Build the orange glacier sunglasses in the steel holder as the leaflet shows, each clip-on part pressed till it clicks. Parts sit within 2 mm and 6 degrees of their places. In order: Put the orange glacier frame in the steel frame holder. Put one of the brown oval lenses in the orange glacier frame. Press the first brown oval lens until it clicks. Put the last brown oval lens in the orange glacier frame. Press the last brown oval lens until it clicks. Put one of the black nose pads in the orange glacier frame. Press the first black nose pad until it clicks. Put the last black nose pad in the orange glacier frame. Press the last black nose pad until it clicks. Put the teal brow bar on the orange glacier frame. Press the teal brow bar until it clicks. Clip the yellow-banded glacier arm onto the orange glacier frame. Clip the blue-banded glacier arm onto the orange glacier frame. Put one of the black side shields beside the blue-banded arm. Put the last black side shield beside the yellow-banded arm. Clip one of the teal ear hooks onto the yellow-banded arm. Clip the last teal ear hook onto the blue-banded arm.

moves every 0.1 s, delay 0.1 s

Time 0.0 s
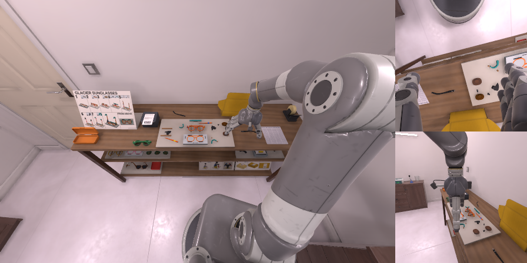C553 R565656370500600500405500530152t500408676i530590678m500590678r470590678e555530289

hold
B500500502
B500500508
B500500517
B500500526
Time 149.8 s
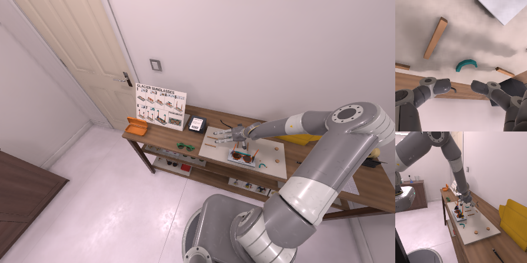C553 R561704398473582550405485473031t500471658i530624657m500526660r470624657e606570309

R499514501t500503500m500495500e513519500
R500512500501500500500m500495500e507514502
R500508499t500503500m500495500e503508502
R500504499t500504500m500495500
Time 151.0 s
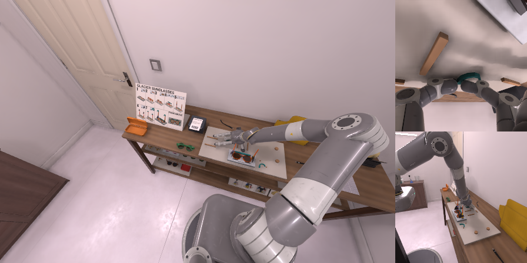C553 R560711398473581552405486473003t500482658i530624657m500509660r470624657e612578309

R500499500t500502498i500499501m500496497r500498501
R500496500i500496503m500494497r500494505
R500490500t500503499i500495505r500493506
R500486500t500503498i500493506r500494505e491483498
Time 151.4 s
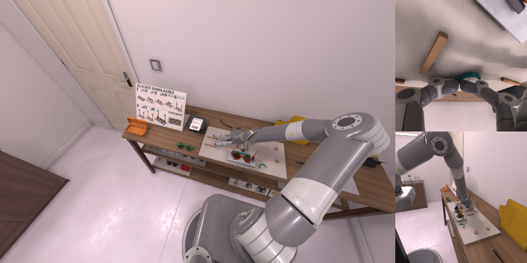C553 R560710398473581552405485473001t500483658i530623658m500508659r470622659e611578309

R500485500t500503499i500492506m500496499r500492506e489482498
R500486500i500492506r500492506e491484497
R500491500i500494504r500492505
Rt500503498i500494504m500496498r500492505
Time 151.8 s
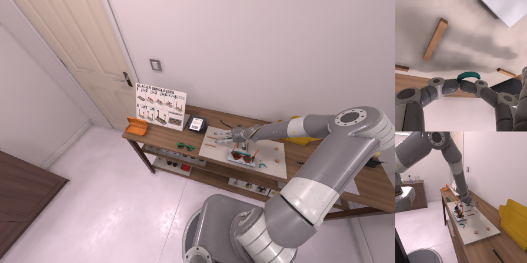C553 R561704398473581553405485473001t500483658i530614666m500507660r470613666e608571308

Ri500494504r500493504
Ri500494504r500494503
R500498500t500504498i500496502m500495497r500497502
R501487498t500506497m500492495r500498502
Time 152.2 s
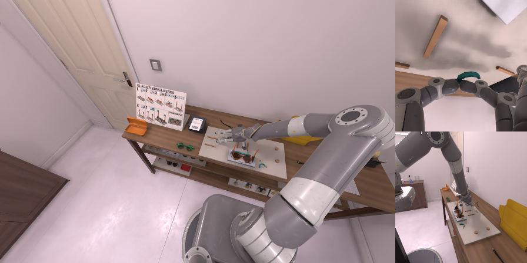C553 R560703398472581552405485473001t500483658i530607670m500507660r470605671e607570307

R502474495t500507496i500496502m500490494r500496502
R505462492t500508496i500494503m500489494r500494503
R508454488t500509495i500493504m500488493
R511450485499499497500t500510494i500494503m500486491r500496502
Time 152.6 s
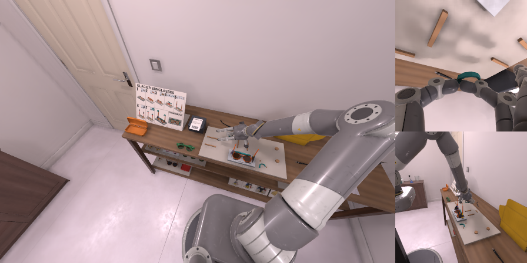C553 R562693396473581553405486473001t500483658i530603673m500507660r470600674e604561302

R512450482497497493500t500511493i500495502m500484490e462451470
R510458482495495489500t500512493i500498501m500483490e450455477
R511466483493494485500i500501500m500483489r500501500e444462483
R510469484492492483500t500513492i500503499m500482489r500502499e445470485
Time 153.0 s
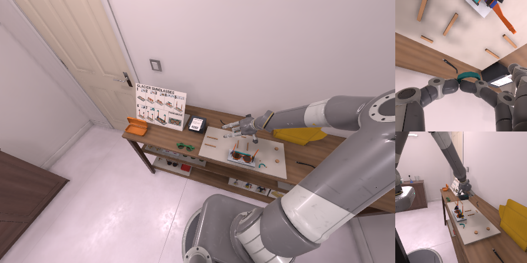C553 R567672389479585549405494469000t500484659i530596676m500507660r470596675e588540289

R512470482489491480500i500503498m500482488r500503499e448476486
R513471479487490477500m500481487r500502499e452481487
R515473478485489475500t500514491i500501499m500480487
R515477477482488473500
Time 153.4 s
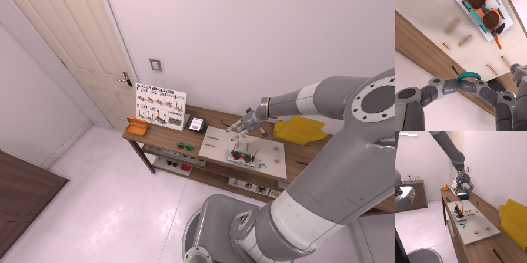C553 R572659380499594534412516455000t500484659i530599674m500507660r470599674e566529282

R516483476479486472500t500515490i500499501m500479486r500499500
R517489476477486472500
R516497477475486473500t500516489i500497501m500478485r500497501
R515506478473487473500
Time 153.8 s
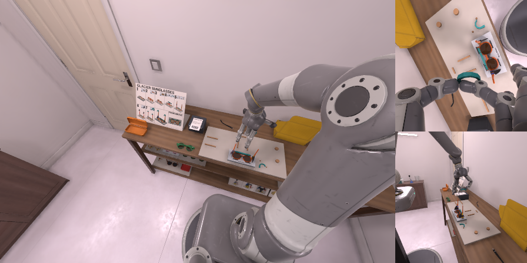C553 R580651368533594510434530431000t500484659i530599674m500507660r470598675e556527282

R514517479472488475500i500497501r500497501
R513528480471489477500
R511535483474491480500
R508539488479493484500e483538554
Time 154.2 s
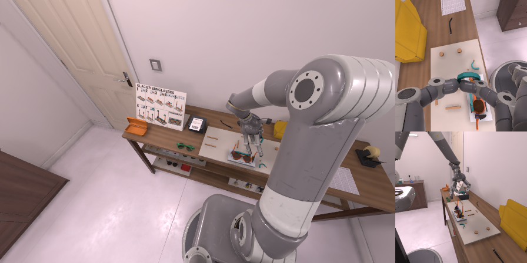C553 R587658358564575484459516410000t500484659i530596675m500507660r470595676e553536300

R505535492485495489500
R503527495490497493500
R502517497495499496500t500515490i500499501m500480487r500499501
Rt500511492i500497502m500485491r500497502
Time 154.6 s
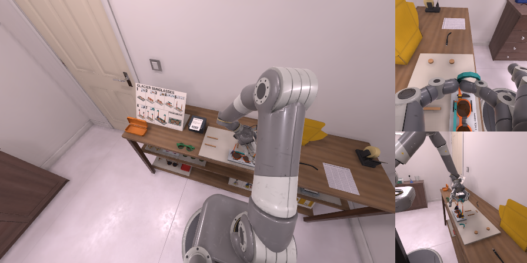C553 R590672354577557473468500405000t500484659i530595676m500507660r470595676e548550319

Rt500509494i500496502m500489494
Ri500498501r500499501
Rr500501500
R500502500500499500500i500502499r500501499
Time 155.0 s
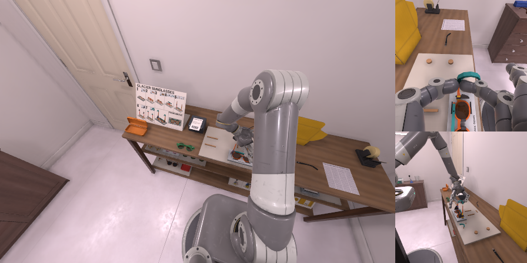C553 R590673354578556473468499405000t500484659i530592677m500507661r470593677e547551321

R500505499500498499500
R499506499
R500505500
R500505500
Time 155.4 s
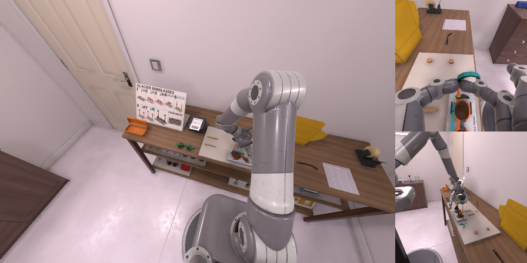C553 R590675353579555474469499405000t500484659i530594677m500507661r470593677e547552321

R500505499
R500505500
R500505500
hold
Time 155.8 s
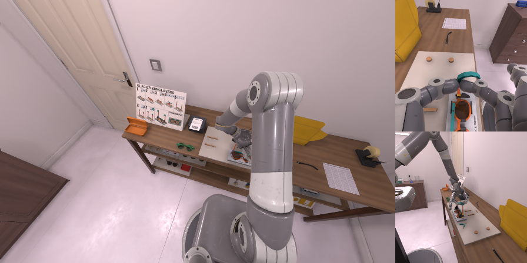C553 R590677353579555474469500405000t500484659i530594677m500507661r470593676e547554323

R500501500
hold
hold
R501502500
R501504499
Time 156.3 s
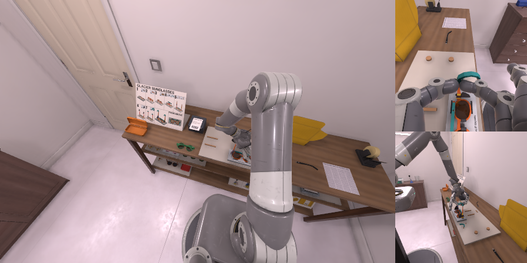C553 R590678353579555474469500405000t500484659i530594677m500507661r470593676e547554323

R501504499
Rt500510494m500487492r500501500
R501504500500500500500t500511493m500484490
Rt500513492m500482488
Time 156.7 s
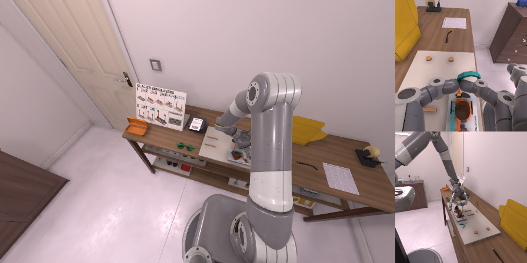C553 R590679353579555474469500405000t500484658i530594677m500507661r470594676e547555324

Rt500514491m500480486
Rt500515490m500478484
Rt500516490m500477484
hold
R500501500
R500500500
hold
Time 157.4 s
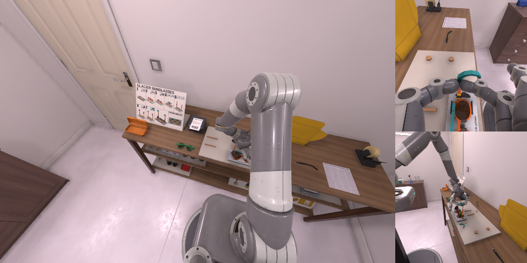C553 R590679353579555474469500405000t500484658i530594677m500508661r470595676e547555324

hold
Rt500508495m500487492
Rt500499500m500499500
Rt500498500m500501500
Rt500497500m500503500
Rt500496500m500505500
Rt500493500i500509496m500511500r500509496
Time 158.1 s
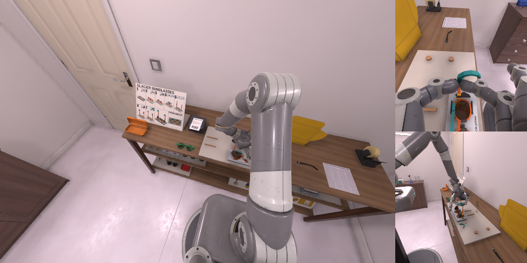C553 R590679353579555474469500405002t500483658i530594677m500508661r470595676e547555324

Rt500486500i500519490m500517499r500517491
Rt500489500i500523486m500515499r500520488
Rt500494500i500519487r500519487
Rr500513490
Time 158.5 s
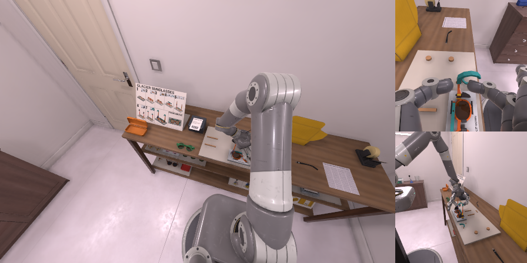C553 R590679353579555474469500405028t500472659i530611668m500523660r470609669e547555324

R497498501i500507494m500501500r500509493
R494495502i500504496r500505496
R490490503
R489485503i500504496r500501499
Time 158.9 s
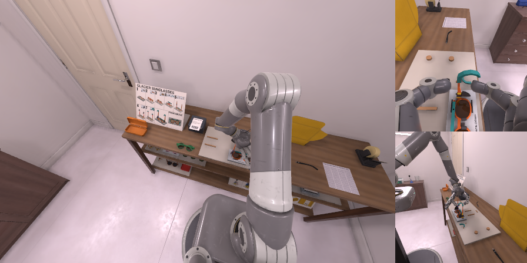C553 R589678354579555474469500405033t500470658i530621660m500527660r470624658e546555323

R494480502
R501474499
R511466495500500501500r500502498
R519464492501500504500
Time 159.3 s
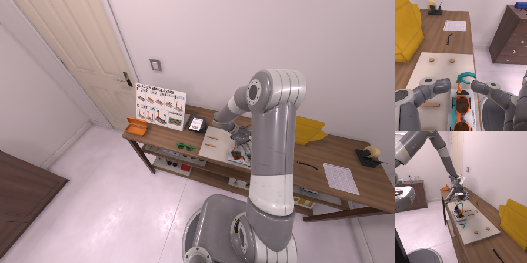C553 R586669354579555474469500405033t500470658i530621660m500527660r470623659e545549318

R525481489503500513500
R529501488505500523500
R529515489507499527500
R525522490508498527500
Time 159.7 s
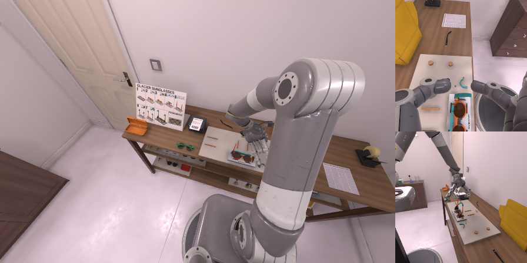C553 R596661350567571477470498405033t500470658i530621660m500527660r470623659e554537302

R521526491508498526500
R519528493507499524500
R518530494507499522500
R514527495506499519500
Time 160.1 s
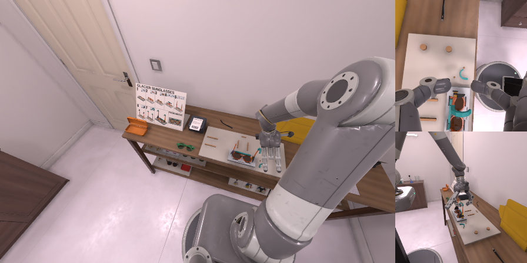C553 R605673346536592487473498404033t500471658i530621660m500527660r470623659e568534292

R509521496505499514500e540510489
R505517497504499510500e544512485
R505516497503499508500e545515484
R505516498503499508500e546518482
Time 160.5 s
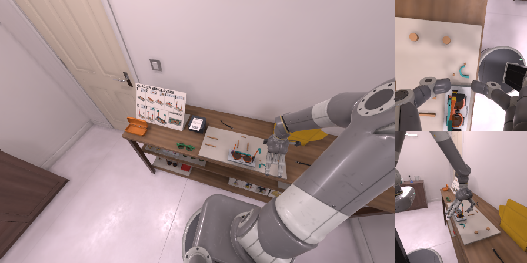C553 R609683345516599494475499403033t500471658i530621660m500527660r470623659e585538288

R504516498503499509500e546521480
R504517498503500508500e544524480
R502526499502500506500e535526493
R498534500502500504500e523524507
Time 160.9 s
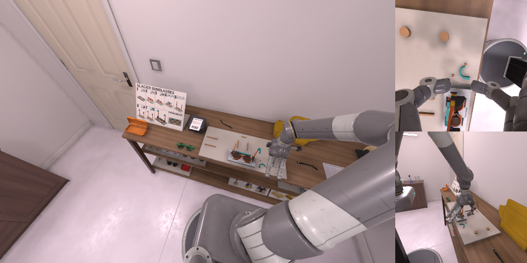C553 R611690344504600498476499403033t500471658i530621660m500527660r470623659e604547280

R492528503
R490516503
R493506501500500500500
hold
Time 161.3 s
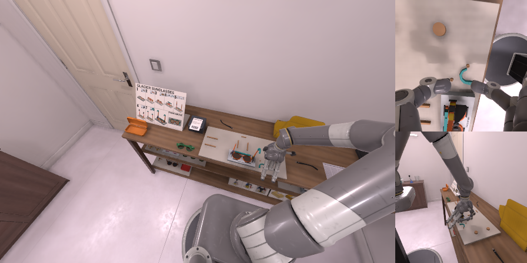C553 R608702345500600500476500403033t500471658i530621660m500527660r470623659e610555284

hold
hold
R500505500t500505500i500504497m500495500r500502498
R500511500
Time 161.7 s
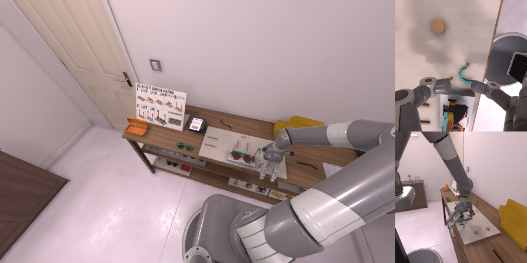C553 R608702345500600500476500403033t500471658i530621660m500527660r470623659e610555285

R500514500m500495500
R499515500t500504500m500495500
R499514500m500495500
R500511500t500503499m500495500
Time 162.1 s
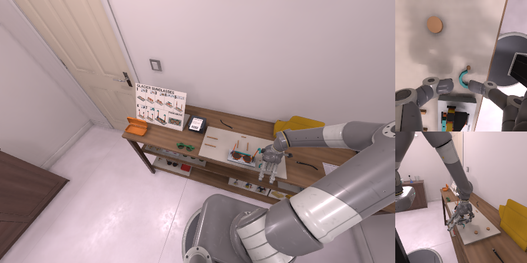C553 R608708345500600500476500403023t500475659i530624657m500521660r470622660e612558288

R500507500t500504499m500495500
R500504500t500504499m500495500
Rt500504500m500495500
Rt500504500m500495500
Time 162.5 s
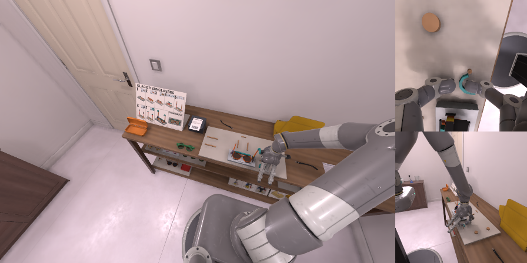C553 R608712345500600500476500403013t500479658i530625657m500515660r470622660e613561290

Rt500504500m500495500
Rt500504500m500495500
Rt500505500m500495500
Rt500505500
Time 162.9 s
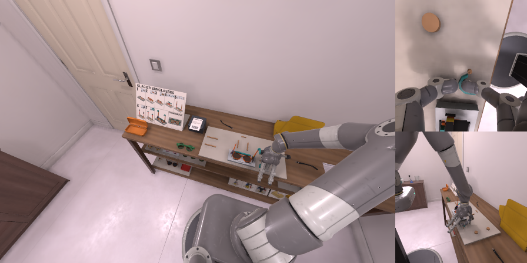C553 R608712345500600500476500403003t500483658i530625657m500510660r470622660e613561290

Rt500500499m500499499
Rt500502498i500498502m500495496r500501499
Rt500504497i500493506m500491494r500498502
Rt500505496m500489493r500493505
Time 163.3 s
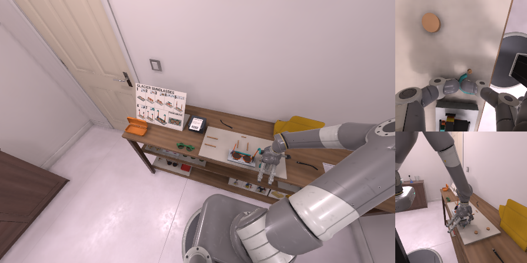C553 R608712345500600500476500403001t500485658i530624657m500509661r470622660e613560290

R500498500t500505497i500492506r500492507
R500495500t500506497i500492506r500492506
R500490500i500492506r500492505
R500486500i500492505r500492505
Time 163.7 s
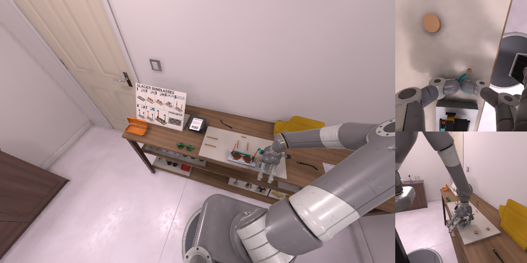C553 R608711345500600500476500403000t500485658i530615665m500509661r470613666e612560289

R500485499i500492505r500492505
R500486500i500492505r500492505
R500492500i500492505
hold
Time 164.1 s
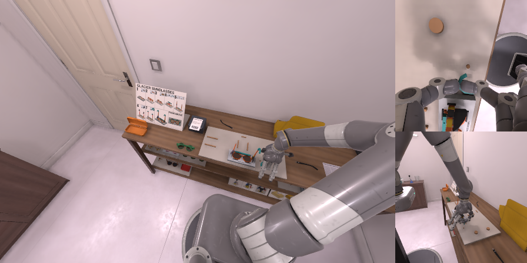C553 R608704345500600500476500403000t500485658i530606671m500509661r470604672e611556286

hold
R504499498500508500500
R508498494500517500500
R512497492500525500500
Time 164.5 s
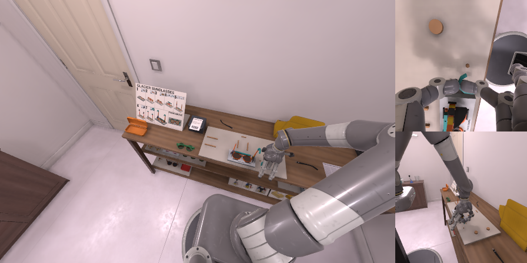C553 R608704344500600500471500404000t500485658i530600675m500509661r470600675e610555285

R514496491500531501500
R514494491500534501500
R514493490500536500500
R513493490500537500500
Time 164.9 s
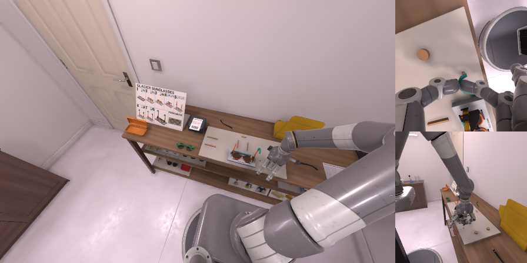C553 R614702340499600500432499427000t500485658i530600675m500509661r470600675e609553283

R513494491499537500500
R513495492499536501500
R512496492499536501500
R512497491499537500500
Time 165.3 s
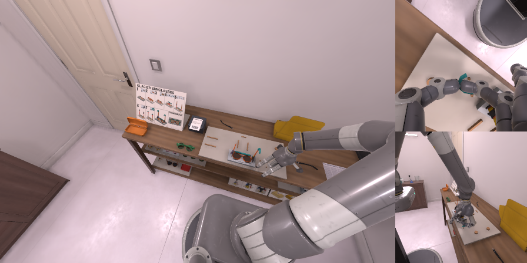C553 R620699337498600500403499476000t500485658i530600675m500509661r470600675e606549281

R511499492499536500500
R511503493499536500500
R511507493499536500500
R509511494500533500500
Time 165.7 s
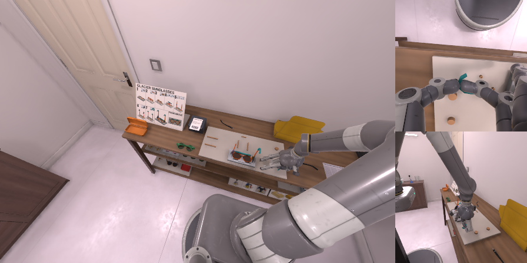C553 R625699333498600500406498533000t500485658i530600675m500509661r470600675e604548282

R507514495500528500500
R505515496499520500500
R503513498500513500500t500505498m500488493
R501507499500507500500
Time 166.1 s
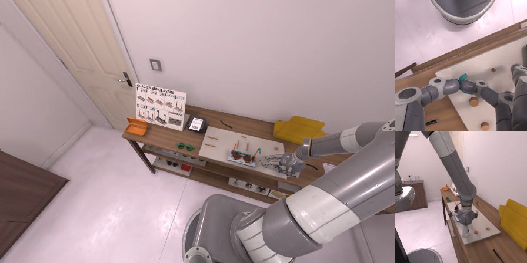C553 R628705331498600500428498570000t500485658i530600675m500509661r470600675e605551286

R500502499
hold
hold
R499505500
